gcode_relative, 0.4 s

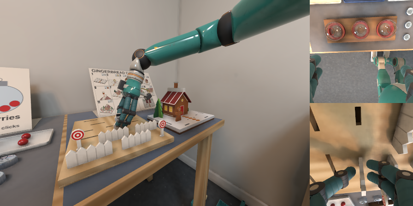R 512 -145 48, -6 40 -91, -100 -1 6, 17, tips 0 -18 145, 12 16 146, -12 17 147. L 355 323 296, 0 0 -100, 0 -100 0, 126, tips 0 75 145, 12 -74 147, -12 -74 147. Base. Head -34 10. Camera 168 -52 171, 81 -55 -18, -56 -83 0

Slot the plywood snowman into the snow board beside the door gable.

T1 G91 G1 X0.0 Y0.0 Z0.0 A0.0 B0.0 C0.0 S8.5
T1 M100 (thumb) 0.0 3.3 -0.1
T1 M100 (index) 0.0 -5.5 -0.2
T1 M100 (middle) 0.0 -4.9 -0.1
